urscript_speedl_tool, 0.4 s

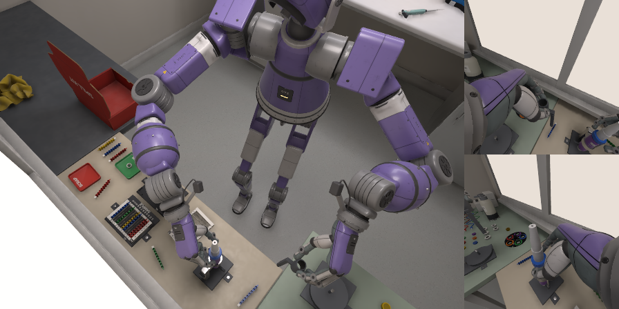R -20 772 201, 62 79 -6, -10 0 -99, 25, tips 15 19 124, 15 75 125, 6 43 74, -10 40 65. L 180 658 145, -65 75 -7, -10 1 99, 20, tips 16 -29 124, 21 -64 125, 4 -64 125, -12 -60 122. Base. Camera 1737, 3 83 55, 100 -4 0

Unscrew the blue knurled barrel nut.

speedl(in_tool([0.002, -0.004, 0.004, -0.74, 0.01, 0.94]), a=5) # right
rq_move(187) # right
set_thumb([0.000, 0.000, 0.000]) # right
set_index([0.000, 0.000, 0.000]) # right
set_middle([0.000, 0.000, 0.000]) # right
set_ring([0.000, 0.000, 0.000]) # right
speedl(in_tool([0.000, 0.000, 0.000, 0.00, 0.00, 0.00]), a=5) # left
rq_move(241) # left
set_thumb([0.000, 0.000, 0.000]) # left
set_index([0.000, 0.000, 0.000]) # left
set_middle([0.000, 0.000, 0.000]) # left
set_ring([0.000, 0.000, 0.000]) # left
set_base([0.000, 0.000, 0.000])
